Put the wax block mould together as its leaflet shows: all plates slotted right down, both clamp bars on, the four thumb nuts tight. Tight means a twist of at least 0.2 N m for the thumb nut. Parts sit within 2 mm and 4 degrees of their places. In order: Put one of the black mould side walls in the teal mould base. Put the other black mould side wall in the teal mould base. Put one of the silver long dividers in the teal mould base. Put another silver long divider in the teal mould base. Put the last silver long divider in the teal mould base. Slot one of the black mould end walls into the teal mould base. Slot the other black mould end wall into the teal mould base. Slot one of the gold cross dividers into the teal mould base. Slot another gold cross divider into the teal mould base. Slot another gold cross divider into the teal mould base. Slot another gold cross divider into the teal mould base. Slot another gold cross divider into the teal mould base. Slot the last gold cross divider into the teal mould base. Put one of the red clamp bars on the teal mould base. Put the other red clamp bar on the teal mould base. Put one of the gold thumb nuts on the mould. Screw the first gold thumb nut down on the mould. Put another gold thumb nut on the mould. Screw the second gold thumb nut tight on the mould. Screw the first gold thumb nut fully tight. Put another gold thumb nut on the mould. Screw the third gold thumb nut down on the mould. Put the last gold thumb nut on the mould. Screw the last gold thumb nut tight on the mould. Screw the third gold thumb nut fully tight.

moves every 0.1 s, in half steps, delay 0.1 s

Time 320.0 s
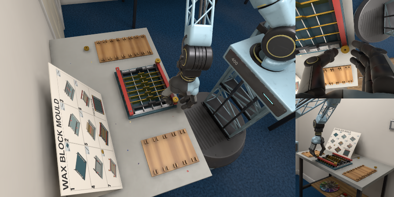C559 R553685360500600500600500509038t500468676i530529678m500529678r470529678e559543450

R500502500t500503500i500496500m500496500r500496500
R500504500t500507500i500493500m500492500r500493500
Rt500510500i500490500m500490500r500490500
Rt500511500i500489500m500489500r500489500
Rt500507500i500495500m500494500r500495500
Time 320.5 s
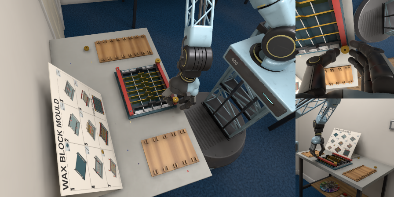C559 R553685360500600500600500509023t500475676i530521678m500521678r470522678e559543450

Rt500505500i500495500m500499500r500495500
Rt500504498i500498499m500496498r500498499
Rt500511495i500495498m500492497r500495498
Rt500517492i500492496m500488495r500492496
R502500499500504500500t500516493i500494497m500489496r500494497
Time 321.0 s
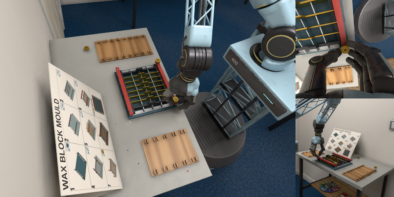C559 R553685360500600500600500509015t500480675i530514677m500518678r470514677e559543450

R500500500500516500500t500515494m500488496r500496499
R500498500500532500500t500515494i500496499r500498500
R498498501500550500500t500515494m500488496e505486490
R498498501500562500500
R499500503500566500500t500514495e507482485
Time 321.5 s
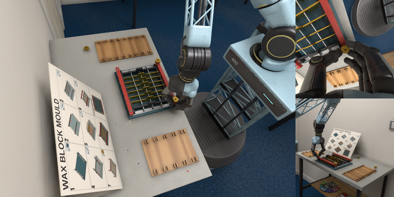C559 R552685360500600500598500481012t500482675i530510676m500517678r470508675e559542448

R498500501500566500500t500513495i500500499r500501500
R500498500500564500500t500511496i500502501e509480482
R500498500502560499500i500504502
R501498497502552499500t500511496i500506502m500488496r500501501e505484484
R502498495500540500500r500501501
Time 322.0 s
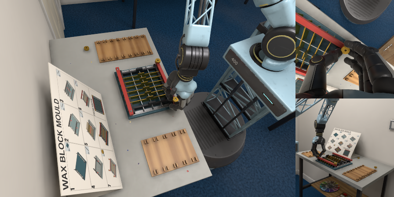C559 R551685361500600500573500432015t500481675i530506675m500519679r470509675e561537445

R502498495500524500500t500511496i500508503r500501501
Ri500501501m500491497r500501500
Rt500511496i500499500m500492497
Rt500510496m500493497
hold
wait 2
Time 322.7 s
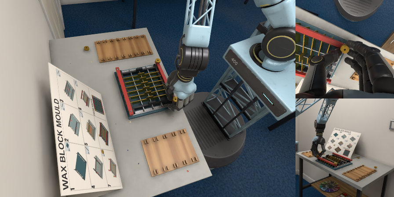C559 R551685361500600500563500422014t500480676i530512677m500517678r470511676e562535443

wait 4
Rt500506498m500496499
Rt500499500i500499500m500499500
Ri500501500m500501500r500501500
hold
Rt500500499i500502500m500502500r500502500
R502500499500494500500i500502500r500502500
R504498499500464500500t500496499i500506500m500505500r500506500
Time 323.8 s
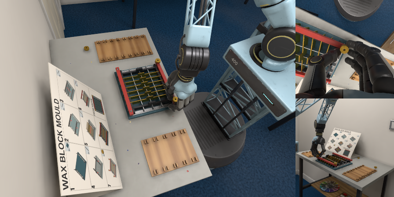C559 R551685361500600500563500423018t500477676i530513677m500518678r470512676e562535443

R505498496500432500500t500492500i500512501m500508500r500512502e490522520
R507498496498416501500t500488500i500514501m500510500r500514502
R508498497498414501500t500492500r500511502e492528526
R508498497500414500500t500498500r500507501e491526522
R506500498500418500500e491524518
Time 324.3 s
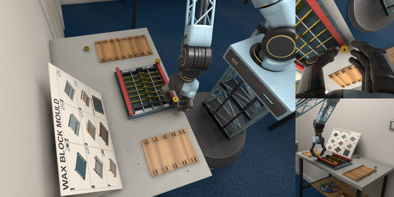C559 R553685360500600500597500478039t500467676i530528678m500529678r470527678e560540448

R503502501500448500500i500501500
R503500501
hold
hold
R498502501t500501500i500498500m500498500r500498500
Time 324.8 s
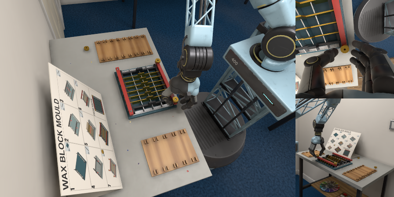C559 R553685360500600500600500509039t500468676i530529678m500530678r470529678e559543450

Rt500505500i500495500m500494500r500495500
Rt500508500i500492500m500491500r500491500
Rt500511500i500490500m500489500r500490500
Rt500512500i500490500m500494500r500495500
Rt500505500i500495500m500494500r500495500
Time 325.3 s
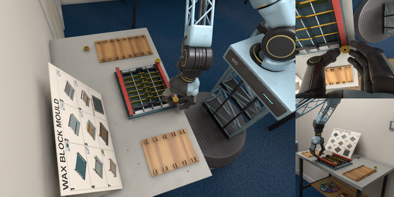C559 R553685360500600500600500508020t500477676i530520678m500520678r470520678e559543450

Rt500500499i500500499m500498499r500499500
Rt500507497i500498499m500494498r500496499
R500502500t500515493i500494497m500491496r500493497
R500502500500502500500t500520492i500491497m500488496r500491496
R500500500500516500500t500518492r500493497
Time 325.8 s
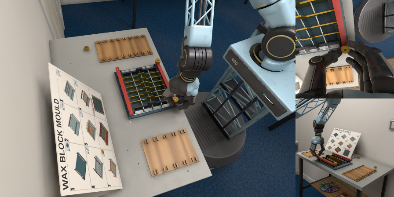C559 R553685360500600500600500508014t500481675i530514676m500518678r470513676e559544450

R500498500500532500500t500517493i500494498m500487495e502492495
R499500503500548500500t500516494r500498500
R499500503500560500500t500515494m500487496e506484487
R499500503502566499500t500514494i500497499
R498500501500568500500t500513494i500499499m500488496r500501500e507480483
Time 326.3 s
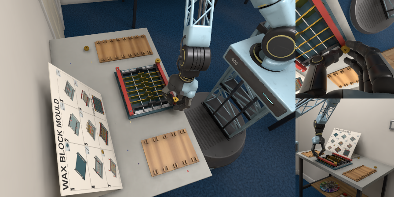C559 R552685360500600500595500470012t500483675i530510675m500518678r470508675e560541448

R500498500500566500500t500512495i500501500
R500498500500560500500t500511496i500504502m500488496r500502501e509480482
R501498497500552500500t500511496
R501498497500542500500m500488496e504488486
R503500497500526500500t500511496i500504501m500489496
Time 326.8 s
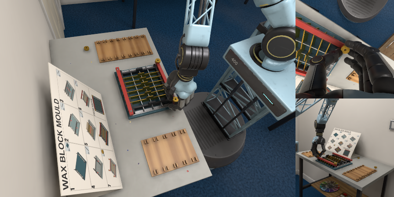C559 R550685361500600499569500427012t500482675i530512677m500517678r470509675e562536444

Rt500510496i500498499m500494498r500501500
Rt500509496m500496498
Rr500502500
Rt500507497i500498499m500497499r500501500
Rt500502499i500499500m500499500r500499500
Rt500499500i500501500m500500501r500499500
Rm500501500r500501500
Ri500502500
R505500502t500500499i500502500m500502500r500502500
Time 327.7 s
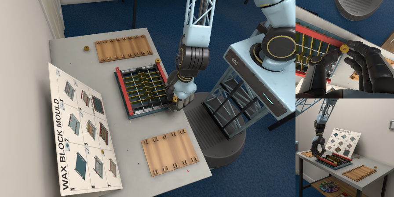C559 R550685360500600500563500422013t500479675i530514677m500516678r470511675e562536443

R505500502502496499500t500498500i500504500m500503500r500503500
R506498500502464499500t500493500i500508501m500508500r500509501
R508498497500432500500t500489500i500512501m500511500r500514502e493522522
R508498497500416500500t500487500i500511501m500510500r500514502e491530529
R506498498500414500500t500494500e490528527
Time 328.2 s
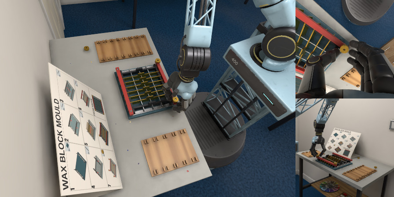C559 R552685360500600500585500448031t500471675i530524678m500525678r470522677e561538445

R506498498500412500500t500499500i500504500r500505501
R508500497499418498500
R504500501499450498500i500501500
R500500500500482500500r500501500
Re499504504
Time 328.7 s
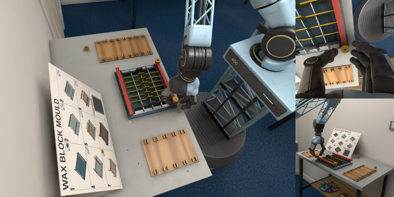C559 R553685360500600500600500509038t500468676i530529678m500529678r470529678e559543450

hold
hold
R503502501t500501500i500499500m500499500r500498500
R503504501t500504500i500495500m500495500r500495500
Rt500508500i500492500m500492500r500492500
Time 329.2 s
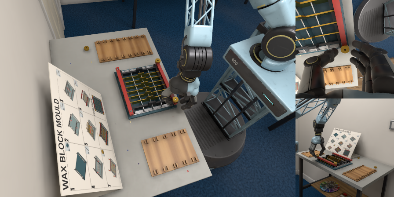C559 R553685360500600500600500509038t500468676i530529678m500529678r470528678e559544450

Rt500510500i500490500m500490500r500490500
Rt500511500i500489500m500489500r500490500
Rt500506500i500495500m500495500r500495500
Rt500499500i500496500m500501500r500496500
Rt500507497i500498499m500496498r500497499
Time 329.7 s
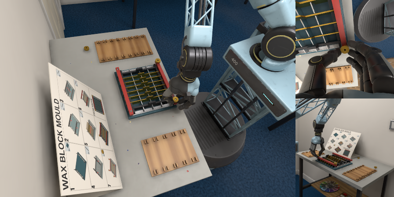C559 R553685360500600500600500509018t500478676i530517678m500519679r470517678e559544450

Rt500515494i500494497m500491496r500494497
R500500500500504500500t500520491i500492496m500488495r500492496
R500500500500518500500t500518492m500488496
R501498502500532500500t500517493i500493498m500487496r500495499
R499498503500548500500e506488492
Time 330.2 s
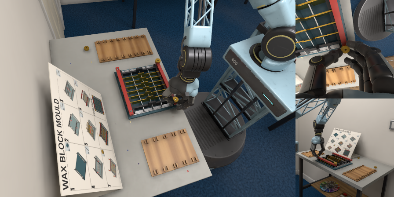C559 R553685360500600500600500500012t500482674i530513676m500518677r470508674e559544450

R499498503500560500500
R499500504500566500500t500515494i500496498m500490497e507480485
R499500504503568501500t500514494i500497499r500501500e507480485
R501498504502566499500t500513495i500499500r500502501
R501498502500560500500t500512496i500502501
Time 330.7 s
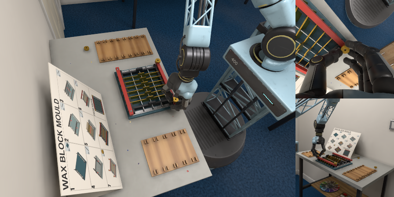C559 R551685360500600500586500448013t500482674i530508675m500519678r470507675e560540447

R503498501500550500500t500511496i500504501r500502501
R502498499500540500500i500505501e502488489
R503500497500526500500t500511496i500507502m500488496r500502500
Rt500510496
R504498494i500508503
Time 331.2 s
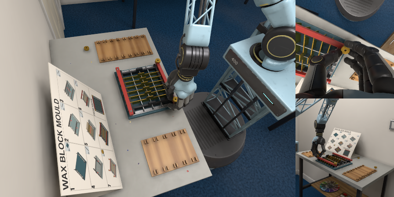C559 R551685361500600500564500423015t500481675i530507675m500519678r470509675e562536444

Ri500509503
Rt500508497i500506502m500491497
Rt500503499i500502500m500497499
Rt500499500i500500499m500501500
Ri500501500r500501500
Ri500502501m500501500
Rt500501499i500503501m500501500r500502500
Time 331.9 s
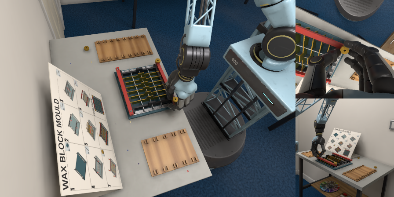C559 R551685361500600500563500423020t500477676i530506674m500520679r470510675e562536444

Rt500499499i500506501m500503500r500504500
Rt500495499i500513501m500506499r500510501
Rt500490500i500516502m500509500r500515502
Rt500489500i500518502m500507500r500514502
Rt500494500i500511502m500504500
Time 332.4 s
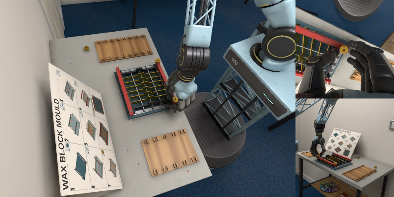C559 R551685361500600500563500422034t500470676i530521676m500527678r470522677e562536443

Rt500499500m500501500r500505501
Rt500502500i500502501
R500498500t500501501i500499501m500498500r500500501
R496482501t500504500i500499500r500499500
R491466503500498500500t500503499i500498499m500498499r500498499
R472462510500490500500t500502500i500499500m500499500r500499500
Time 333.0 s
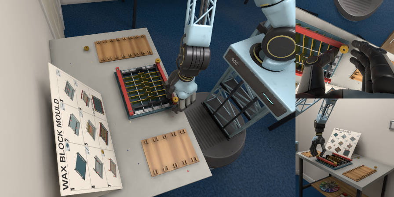C559 R551684361500600500563500422038t500468676i530528678m500528678r470529678e563535444

R449468518498478501500t500501500e521510543
R426482523496470501500e508530554
R413494530497466503500e497542554
R407502530497466503500e490548550
R407502530495464504500e490550546
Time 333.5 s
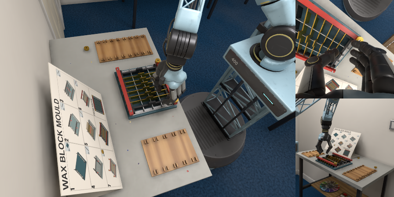C559 R536677366499600498577500437035t500470676i530527678m500527678r470528678e567538455

R407500530495464504500e489550542
R406500528497464503500e487552536
R404502522497466503500e481556530
R405502520495466504500
R406500515495464504500
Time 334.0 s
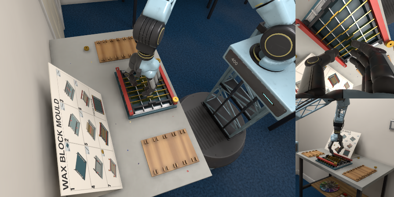C559 R511677374499600494594499466034t500470676i530527678m500527678r470528678e563553466

R405500514497464503500
R403500508497464503500e466556501
R403500506495466504500e463562498
R402500504494466502500e461562490
R403500500496464501500e457558479
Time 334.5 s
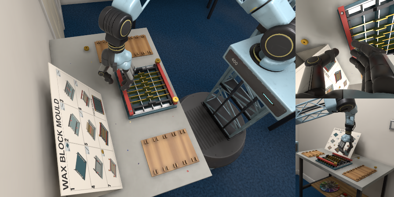C559 R485677377501599489600499498034t500470676i530527678m500527678r470528678e555569468

R401502496496464501500e454556469
R401500494496466501500e452552459
R401500494496466501500e452552453
R404500493496466501500e452552447
R418506494497468503500e456546447
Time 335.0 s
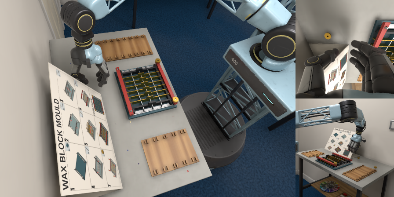C559 R459677377506599485595499531034t500470676i530527678m500527678r470528678e542585459

R435514495499474503500e467536452
R459528497499486503500e477534470
R480540496e488536489
R494540500e494532500
R499528498e496520501
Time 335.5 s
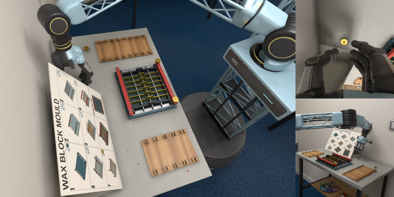C559 R444683376509598484587500549034t500470676i530527678m500527678r470528678e534597449

R500516500e499510503
R500510500e498508501
R500506500
R502504499
hold
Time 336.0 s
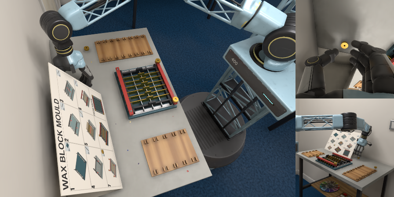C559 R444688376508598485588500548034t500470676i530527678m500527678r470528678e533600449

R500500500
hold
hold
R500516500
R500532500
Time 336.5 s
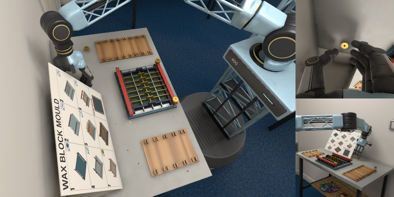C559 R444688376508598485588500548034t500470676i530527678m500527678r470528678e533600449

R500538500e496528499
R500530500e496526499
R500518500e498516501
hold
Ri500501500
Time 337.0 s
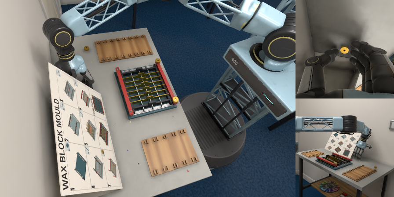C559 R444695376508598485588500548034t500470676i530527678m500527678r470528678e533605449

Ri500501501
Rt500501500i500500501m500498500r500498500
Rt500505500i500497501m500495500r500495500
Rm500495500r500495500
Rt500505500i500496501m500495500r500495500
Rt500505500i500496500m500496500r500496500
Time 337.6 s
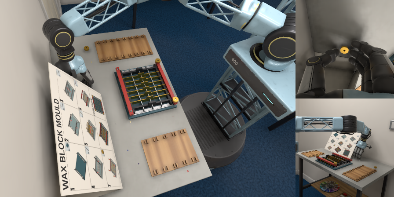C559 R444695376508599485588500548027t500473676i530527678m500524678r470524678e533605449

Ri500495500r500497500
hold
Rt500499500
R498508501498498501500i500495500
R494506508e501538510
R487506517t500501500i500501500e503572516
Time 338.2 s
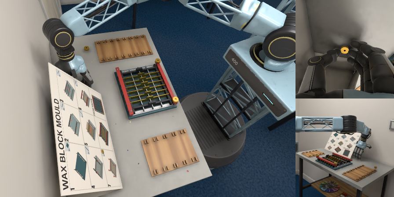C559 R444695376508599486588500548022t500476676i530524678m500521678r470520678e533605449

R484506522t500506498i500501500m500497499r500497499
R489504518
R493504515
R492504520500502500500t500504499m500496499
R494504519
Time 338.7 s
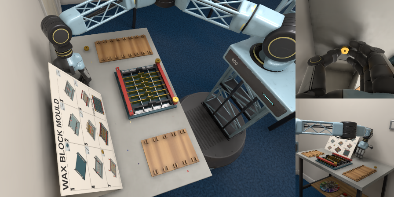C559 R441695380508599485587500549020t500478675i530521677m500521678r470517677e533615451

Re510614503
Rm500495499
Ri500499500
hold
hold
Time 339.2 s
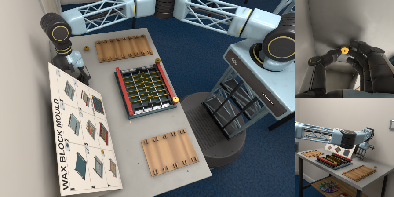C559 R440695383508598485588500548019t500478675i530521677m500521678r470517677e534629452

Rt500501500m500498500
Rt500499500i500501500m500501500
Rr500501500
Rt500499500i500502500m500501500r500502500e502512499
Rt500499500m500501500
Rt500497500i500504500m500503500r500503500
Rt500494500i500509501m500507499r500507500
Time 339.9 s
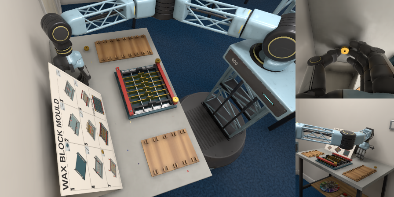C559 R440695383508599485588500548022t500477675i530521676m500522679r470519677e534631451

Rt500493501i500511502m500505500r500508501
Ri500512503m500503500
Rt500498500i500512503
Ri500511503
R500490500i500511503r500501500
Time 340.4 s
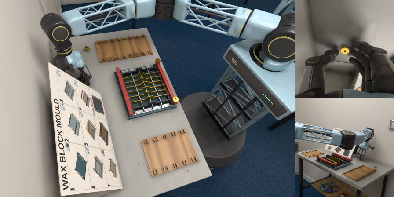C559 R440695383508599485588500548034t500470676i530527676m500527678r470527678e534631451

R500472500i500510503
R502446499i500503501e499478503
R502428499501502502500i500494499e499470504
R501432497503514503500i500492499
R499444498510528503500i500492499
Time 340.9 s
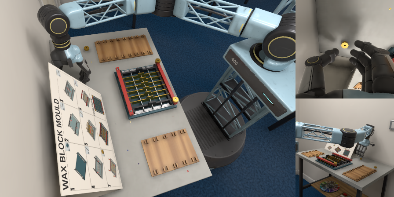C559 R440685383508599486588500548034t500470676i530536679m500527678r470527678e534626452

R501466496516542505500e497466499
R501488496521554505500e495476498
R501512496516546505500
R499524498511530502500
R499536498506516500500
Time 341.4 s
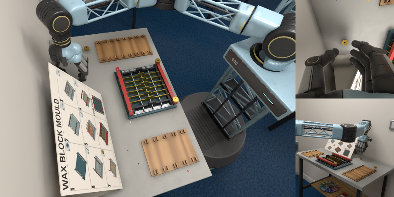C559 R440678382500600497599500512034t500470676i530528678m500527678r470527678e534618452

R500544500e499520496
R500538500e499522498
R500526500e499520498
R500516500
R500512500
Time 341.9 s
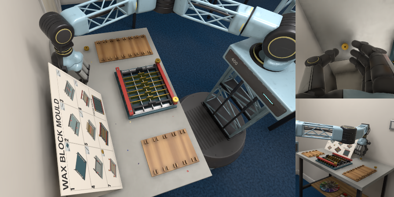C559 R440687382500600500600500505034t500470676i530528678m500527678r470527678e533622451

R500506500
hold
R500502500
hold
hold
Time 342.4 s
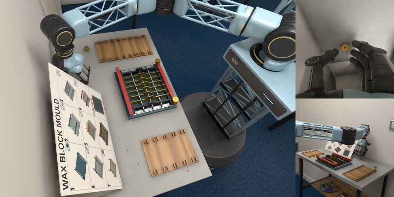C559 R440689382500600500600500505034t500470676i530528678m500527678r470527678e533623451

hold
R502514499
R503530501
R503538501
R503532501e503522501
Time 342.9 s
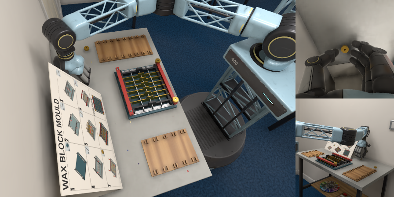C559 R440694383500600500600500505034t500470676i530528678m500527678r470527678e533624451

R502518499
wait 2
Rt500503500i500497500m500497500r500497500
Rt500504500i500495500m500495500r500495500
hold
Rt500504500i500495500m500495500r500495500
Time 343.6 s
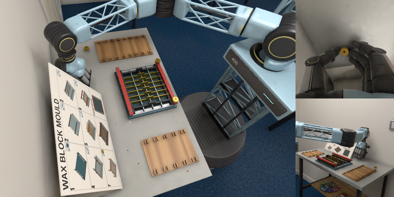C559 R441696383500600500600500505031t500471676i530526678m500525678r470525678e534627451

Rt500504500i500495500m500495500r500495500
Rt500504500
Rt500505500m500499500r500498500
Rt500503499m500498499
Rt500508497i500497499m500495498r500497499
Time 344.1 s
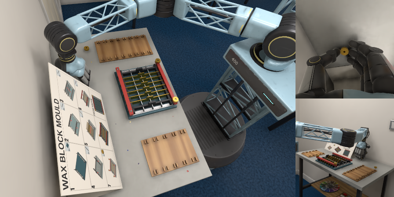C559 R440696382500600500600500505024t500474676i530519678m500522678r470519678e534627451

Rt500512495i500495498m500492497r500494498
Rt500512496i500495498m500492498
R500502500t500511497i500496499m500491498r500496499
R500486500
R500466500t500510497i500498500
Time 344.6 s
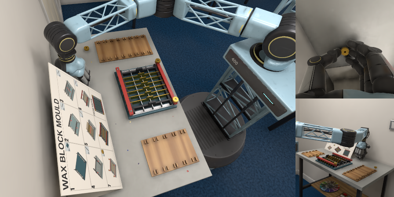C559 R440696383500600500600500505021t500478675i530514676m500523678r470513676e534627451

R502438499t500507498m500488497e499472503
R504424501t500501500i500503501m500492498r500502501e499462504
R524426509t500499500m500493498r500503501e510466522
R549438519e524474545
R575464533t500501500i500502501m500492498r500502501e541486570
